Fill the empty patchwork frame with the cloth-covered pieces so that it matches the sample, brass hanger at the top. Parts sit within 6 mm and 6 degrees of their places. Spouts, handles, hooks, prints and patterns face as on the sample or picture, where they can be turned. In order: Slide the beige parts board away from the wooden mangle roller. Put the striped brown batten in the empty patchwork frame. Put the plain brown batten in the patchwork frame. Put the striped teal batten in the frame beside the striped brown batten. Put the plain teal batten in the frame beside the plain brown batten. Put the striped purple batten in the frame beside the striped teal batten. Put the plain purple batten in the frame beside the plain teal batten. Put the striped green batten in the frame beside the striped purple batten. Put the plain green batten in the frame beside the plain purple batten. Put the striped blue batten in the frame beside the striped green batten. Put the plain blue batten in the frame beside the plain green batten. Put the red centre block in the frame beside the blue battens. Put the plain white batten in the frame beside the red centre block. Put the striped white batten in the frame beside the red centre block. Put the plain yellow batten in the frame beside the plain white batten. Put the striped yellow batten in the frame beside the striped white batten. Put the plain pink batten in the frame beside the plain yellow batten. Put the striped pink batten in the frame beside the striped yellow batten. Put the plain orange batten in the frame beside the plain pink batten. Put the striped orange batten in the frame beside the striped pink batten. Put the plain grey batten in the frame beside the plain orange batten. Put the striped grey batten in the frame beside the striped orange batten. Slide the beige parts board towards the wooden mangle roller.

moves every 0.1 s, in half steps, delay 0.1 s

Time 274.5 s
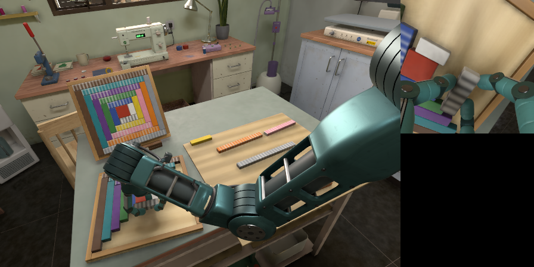C538 R455630340500600500525500403030t500476652i520511652m480511652e519599312

R503546499
R500536500
R500526500
R500514500t500504499i496498499m504498499
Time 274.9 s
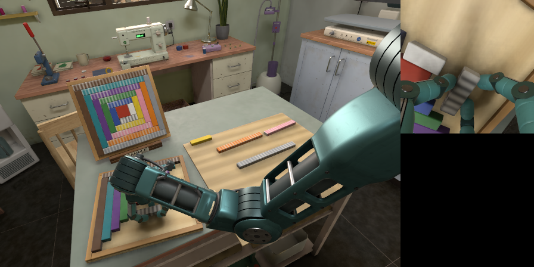C538 R455639340500600500525500403030t500476652i520511652m480511652e522601311

Rt500501500i499499500m501499500
R500500500t500499500i501500500m499500500
R500500500t500499500i501501500m499501500
Rt500498500i502501500m498501500
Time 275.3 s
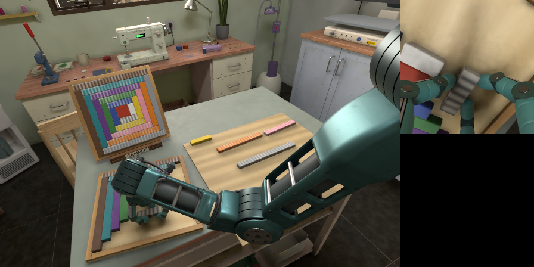C538 R455640340500600500525500403032t500474653i520512652m480512652e522601311

Rt500498500i502501500m498501500
Rt500496500i503502500m497502500
hold
Rt500497500
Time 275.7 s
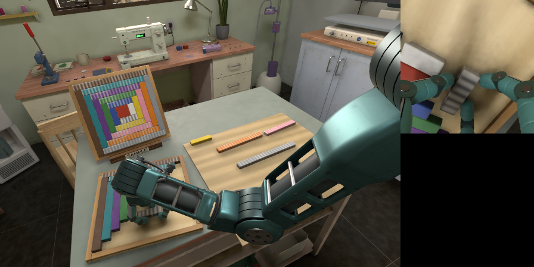C538 R455640340500600500525500403038t500471653i523513652m477513652e522601311

hold
R498498499502500501500
R491490495516500505500t500500499
R484484491528500507500t500501500i501501500
R486488492524500507500t500501500m499501500
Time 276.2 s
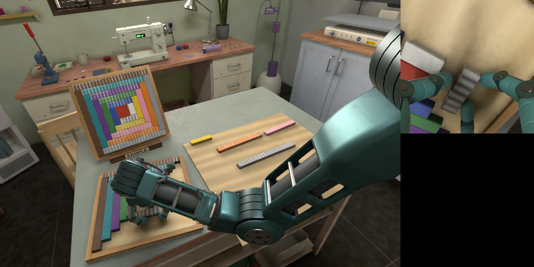C538 R455639340499600504525504403041t500469653i524514652m476514652e522601310

R493496500
R497498512511500502500
R495498520517500503500
R493498528514500504500
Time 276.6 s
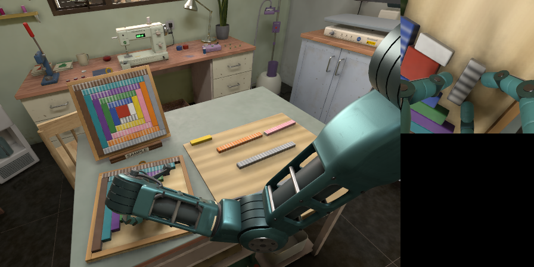C538 R453637340496599517525517405042t500470653i525514653m475514652e523602307

R492498534
R493498533
R495500525
R496500514
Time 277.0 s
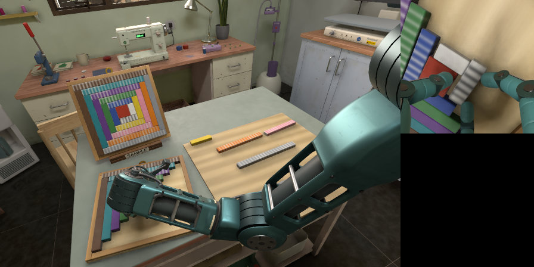C538 R451637347494597523525523406042t500470653i525514653m475514652e522601309

hold
R499498502
hold
Ri501500500m499500501
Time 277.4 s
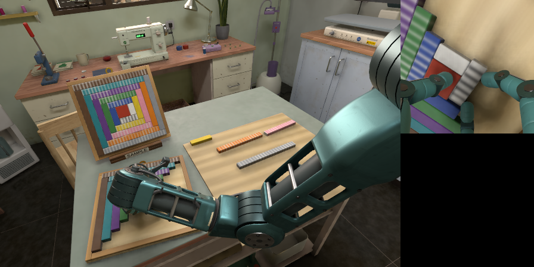C538 R451637348494597523525523406042t500470653i525515653m475515652e522601309

hold
R499492502496500500500t500499500i502501500m498501500
R499482502484500495500
R503476511480502495500
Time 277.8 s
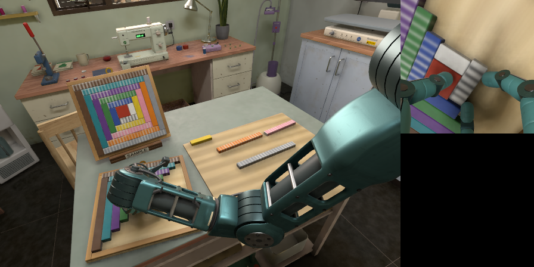C538 R451636348495598520525521405044t500470653i527515653m473515653e520600310

R510480522485506498500t500499500
R522484543491514499500
R535482564491522499500
R543482585491530499500
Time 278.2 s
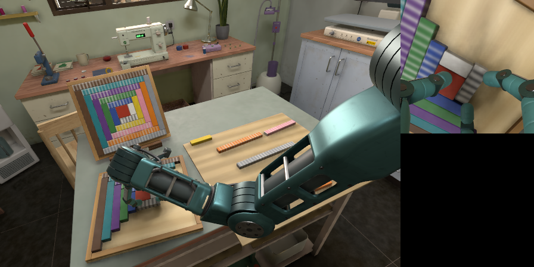C538 R453632354497599511519511402046t500469653i527516653m472516652e518598316

R548484600490534501500
R552488606491536499500
R553492607493538500500
R554494606496538500500
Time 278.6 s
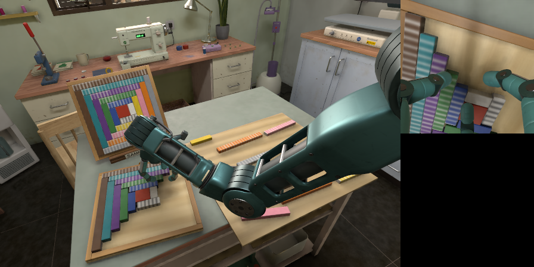C538 R463629374499600504495504400046t500469653i527516653m472516652e518595327

R554496606496536500500
R553496607497536498500
R553498607498534499500
R553500607498534499500
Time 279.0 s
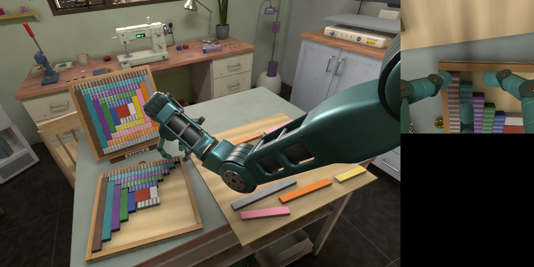C538 R474628395500600501469500405046t500469653i527516653m472516652e518589340

R553500607500532500500
R551498604500532500500
R548498593503528499500
R539498576503522499500
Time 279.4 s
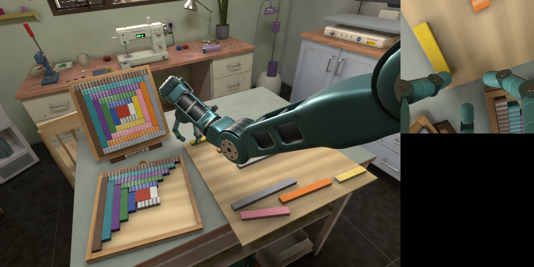C538 R484628414500600499451499413046t500469653i527516653m472516652e519582351

R528500556502516501500
R517498535500510500500
hold
hold
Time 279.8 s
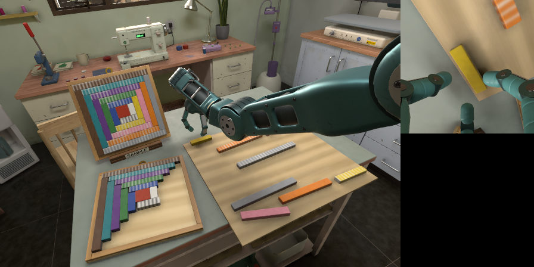C538 R490628427500600500440500420046t500469653i527516653m472516652e519574360

hold
hold
hold
R498524499
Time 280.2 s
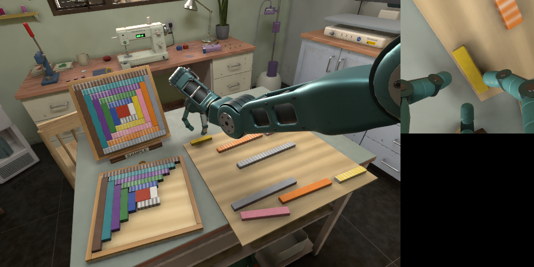C538 R490628427500600500440500420046t500469653i527516653m472516652e519574360

R497548498502498501500
R497558498
R498550499
R499536502
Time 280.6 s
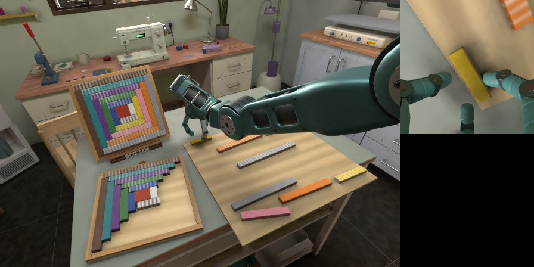C538 R490636427500600500441500420046t500469653i527516653m472516652e519574360

R500522500
R500510500
hold
hold
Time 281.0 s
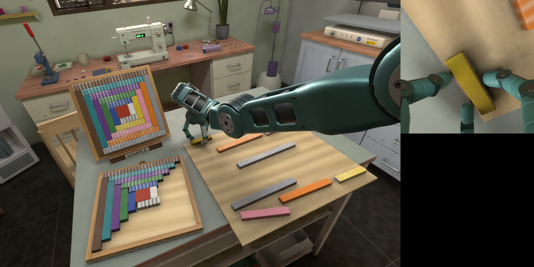C538 R490641427500600501441500419046t500469653i527516652m472516652e519573360

Rt500503500i498499500m502499500
Rt500509500i493496500m507496500
Rt500504500i498499500m503498500
Rt500505498i494497498m506497498
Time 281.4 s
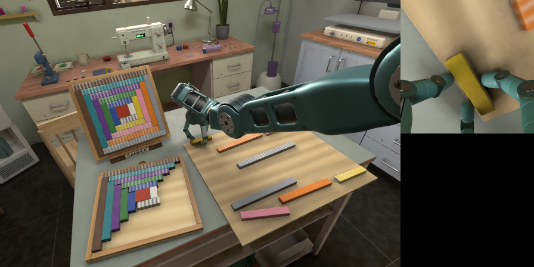C538 R490641427500600501441500420036t500475653i523513652m477513652e519573360

Rt500505498i493496498m507496498
hold
hold
hold
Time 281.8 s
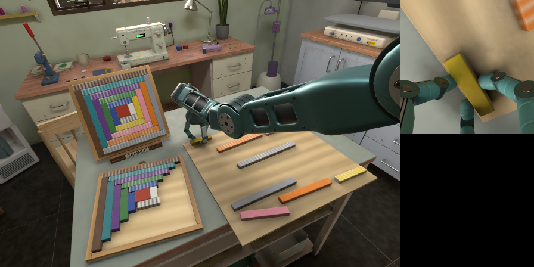C538 R490641427500600501441500420030t500477652i521512652m480512652e519573360

hold
R499474502
R498448499
R494450487500492500500
R490472466500482500500
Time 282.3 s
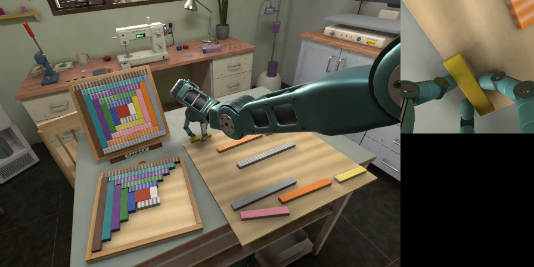C538 R490635427500600501441500419030t500477652i522512652m480512652e519576359

R479486441498468499500i494496497
R467486421500456500500
R460488405500446500500
R459492395500438500500i495496498
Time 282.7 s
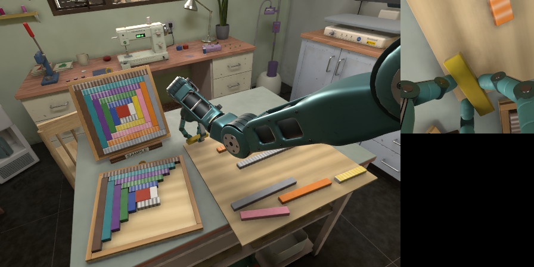C538 R486631416500600501458500409030t500477652i521512652m480512652e521584351

R457494394500436500500
R459496395500436500500
R458498397498436499500
R460500398498436499500
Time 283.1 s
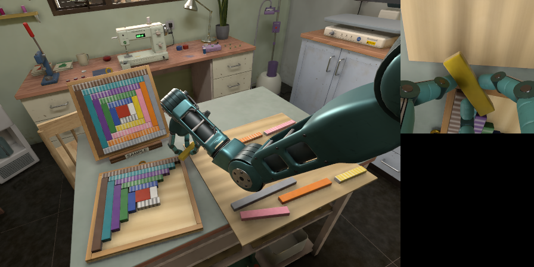C538 R476630392500600501507501400030t500477652i521512652m480512652e525597333

R459500400498436499500i494496498
R461500401500438500500i495496498
R464500410499442502500i494496498
R470502420497448501500m504499498
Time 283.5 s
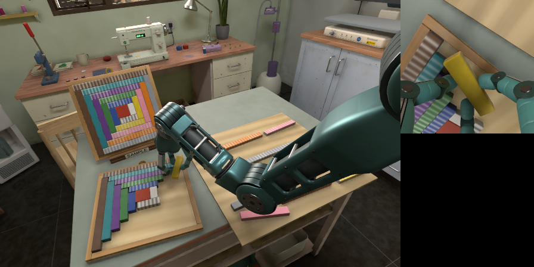C538 R469630374500600501545501411030t500477652i521512652m480511652e527601326

R475500439497460501500
R482500459500472500500
R490500481500486500500i494496497m503499499
Ri494496497m503499499
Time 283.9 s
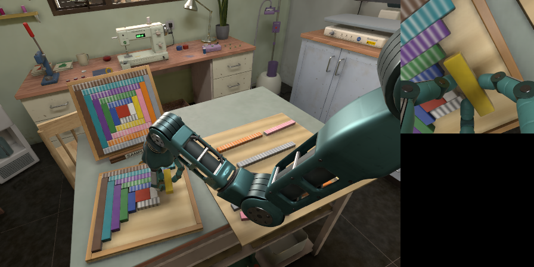C538 R464630361500600501569501428030t500477652i521512652m480511651e528602321

Ri495496497m503499499
Ri495496498m504499499
R500502500i495496498m504499499
R500518500497500501500i495496498m503499499
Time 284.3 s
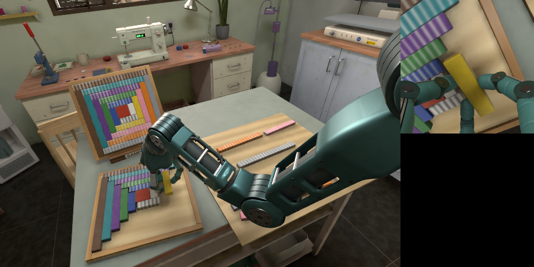C538 R463630360500600501571501429030t500477652i521512652m480512651e528602320

R500536500i494495498m503499499
R500542500i494495498m503499499
R500538500500502500500i494495498m503499499
R500526500i494495497m503499499
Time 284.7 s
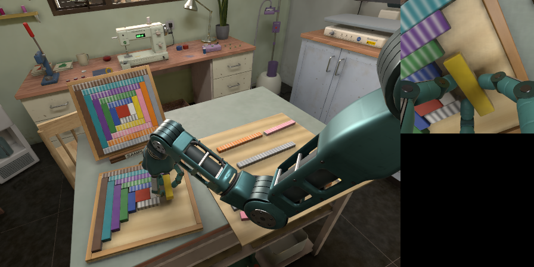C538 R463636360500600499571500429030t500477652i521512652m480512651e530603320

R500514500t500502499i496496498m503499499
Rt500501500i499499500m501500500
R500502500t500499500i501500500m499500500
Rt500498500i501501500m499501500
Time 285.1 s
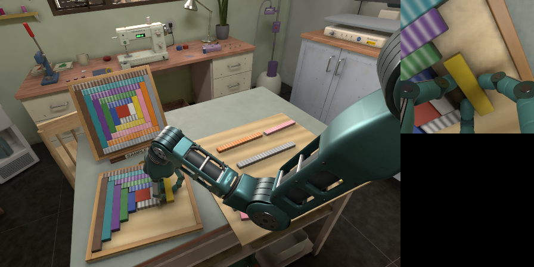C538 R463639360500600500570500429031t500477652i522512652m480512652e531604319

Rt500498500i501501500m498501500
Rt500497500i502501500m497501500
hold
Rt500497500m498501500
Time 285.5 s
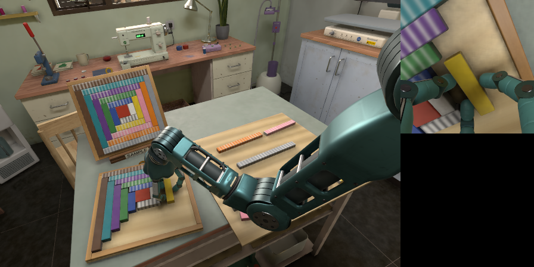C538 R463640360500600500570500429035t500475652i523514652m478513652e531604319

R500498500499500502500i501501500m498501500
R499488502495500516500t500498501
R498480503492500530500m498501501
R495482501493500533500
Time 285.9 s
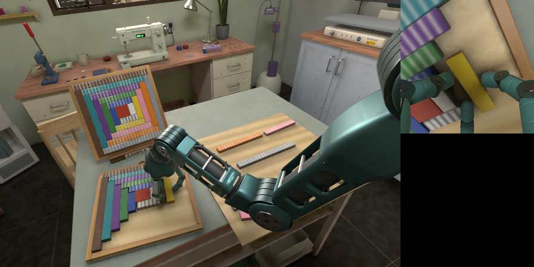C538 R463638360493600498570503429040t500471652i525514652m476514652e532604319

R489488498494500526500t500499500
R480494495495500516500
R475498492
R475500492
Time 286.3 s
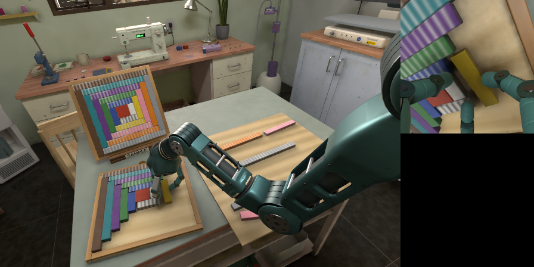C538 R459636359477597494569511428042t500470653i525515652m474515653e537606319

R482500494
R489498498
R496498500
hold
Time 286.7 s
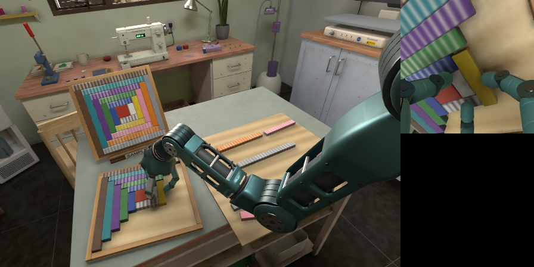C538 R456636359477597494569511428042t500470653i525515652m474515653e535605319

hold
R500496500
R500486500e501486498
R500470500e501470498
R500456500e500456500
R501446498e497454501
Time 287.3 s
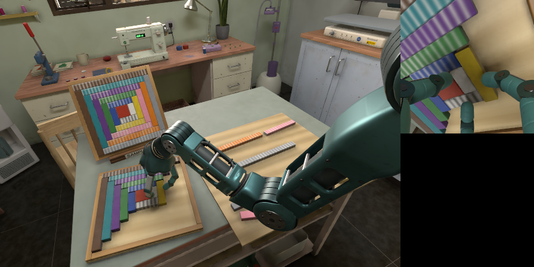C538 R456633359477597494569511428042t500470653i526515652m474515653e535602319

R500444500e497454501
R500452500e500456500
R500456500e500456500
R500460500e501456498
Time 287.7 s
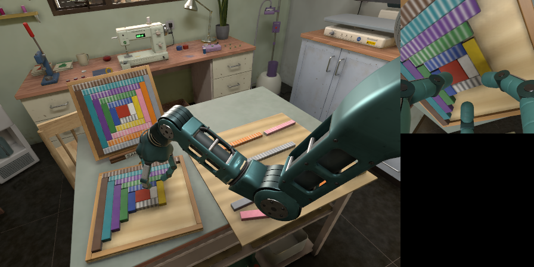C538 R456621359477597494569511428042t500470653i526515652m474515653e534591319

R500456500e500456500
R502456501e500456500
R500458500e500456500
R500466500e504458498
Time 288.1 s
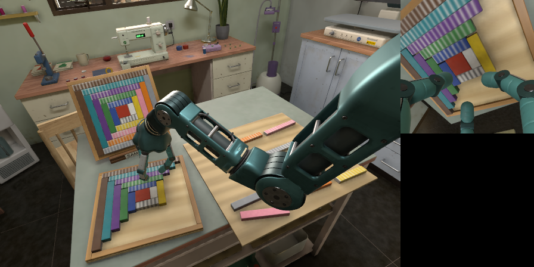C538 R456612359477597494569511428042t500470653i526515652m474515653e534582319

R500480500e504470498
hold
hold
R500500500
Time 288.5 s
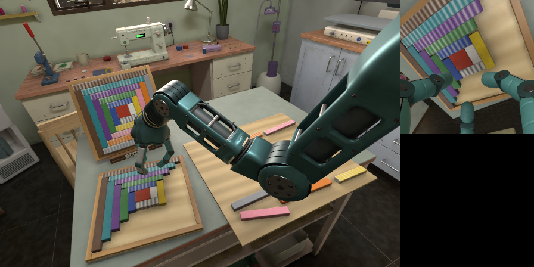C538 R456608359477597494569511428042t500470653i526515652m474515653e535578319

hold
hold
R509500501501500498500t500494500i505503500m495503500
R524502502502502497500t500492500i507504500m493504500
R548506505501506494500
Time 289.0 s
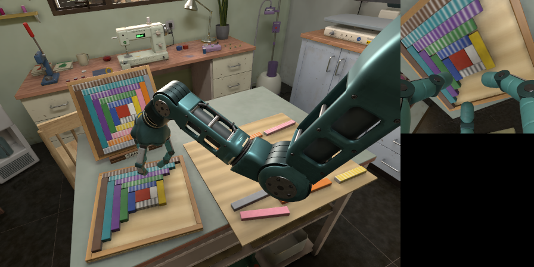C538 R457609359478597494569511428047t500467653i527516653m472516653e536579318

R572508507500510493500
R592510509499514490500
R606512509500516488500
R612514510501518487500
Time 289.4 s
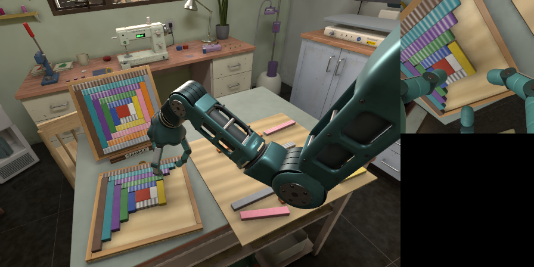C538 R473610360483598496564508423058t500462653i532519653m468519653e546582315

R614516511500520488500
R611516512500522488500
R612514510499524490500
R611514512501526491500
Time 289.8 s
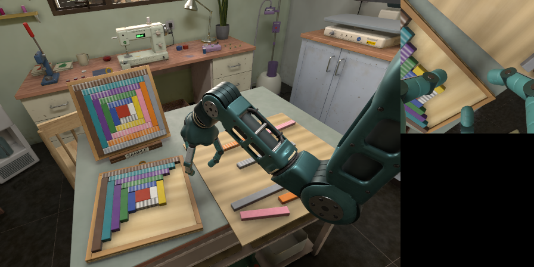C538 R496614363490599498552503415058t500462653i532519653m468519653e557584308

R612514510501528491500
R614514511500532493500
R614514511500536493500
R611514512500538493500
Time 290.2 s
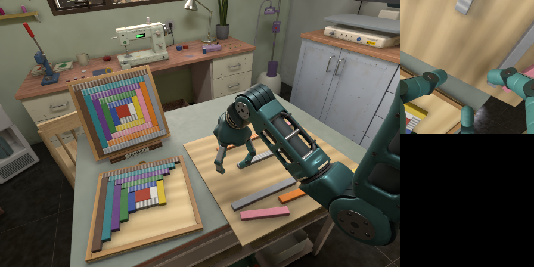C538 R519616365494600499533501406058t500462653i532519653m468519653e565584298

R607514511500538493500
R602514511500540496500
R598514511500540496500
R596512510500540496500
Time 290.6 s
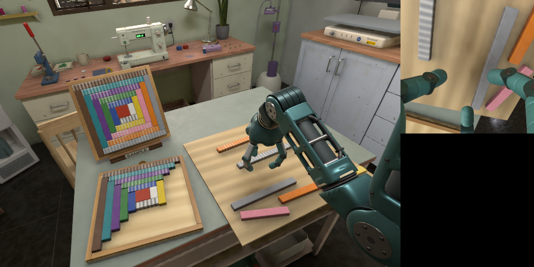C538 R539619367496600499510500400058t500462653i532519653m468519653e567583292

R596512510500540496500
R596512510500540496500
R595512511499540497500
R595512511499540497500
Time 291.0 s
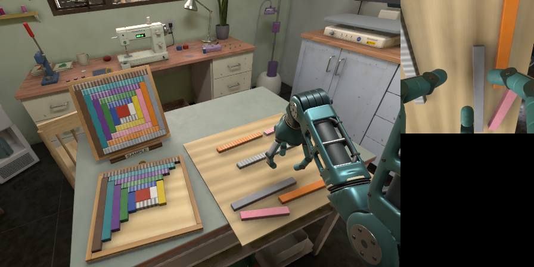C538 R561622369498600500478499403058t500462653i532519653m468519653e562583289

R598512511501540498500
R602514511502540497500
R609514512499538497500
R611514512499538497500
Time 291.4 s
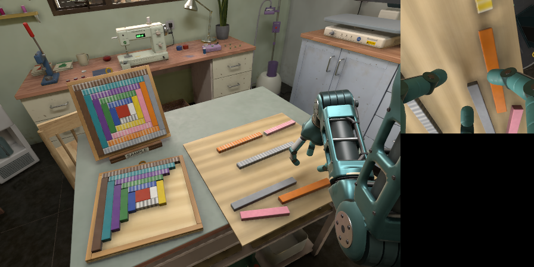C538 R581624371499600500451500413058t500462653i532519653m468519653e559583294

R613514513499536497500
R609514512501532498500
R601510513501526498500
R580508510501520498500
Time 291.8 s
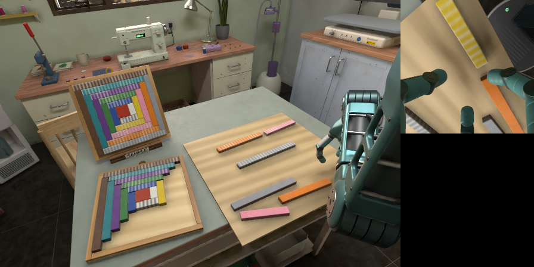C538 R604627373499600500432499427058t500462653i532519653m468519653e562584304

R558506508499514497500
R532504505499508497500
R515500502
hold
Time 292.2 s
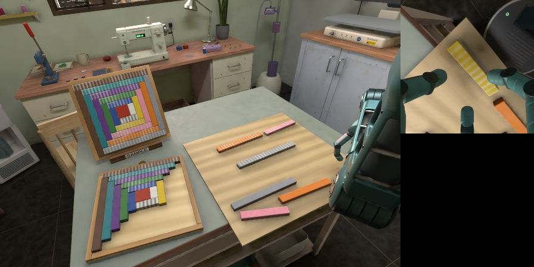C538 R614629374499600500425500433058t500462653i532519653m468519653e565584309

hold
R496504500
R490524497
R488544493500502500500
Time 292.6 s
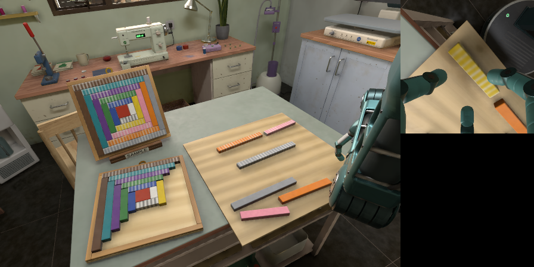C538 R614629374500600500425500433058t500462653i532519653m468519653e565584308

R490552494
R496548500
R498536499
R500522500
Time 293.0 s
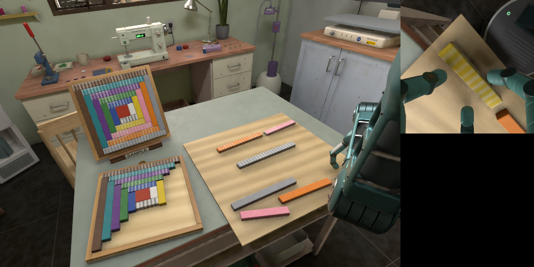C538 R613638373500600500425500434058t500462653i532519653m468519653e564584306

R500510500
R500504500
hold
Rt500503500i498499500m503498500
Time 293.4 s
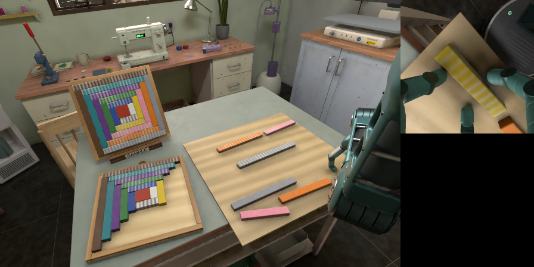C538 R613641373500600500425500434058t500462653i532519652m468519653e563584306

Rt500509500i493496500m508496500
Rt500512500i490494500m511494500
Rt500512500i490494500m511494500
Rt500505500i490494500m509495500
Rt500506500i495497500m505497500
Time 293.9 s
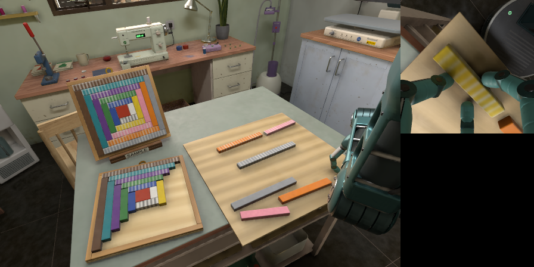C538 R613641373500600500425500434038t500474653i525514653m477514653e563584306

Rt500503499i498499499m502499499
Rt500506497i495497497m504497497
Ri494497497
Rt500506498i493496497m505497498
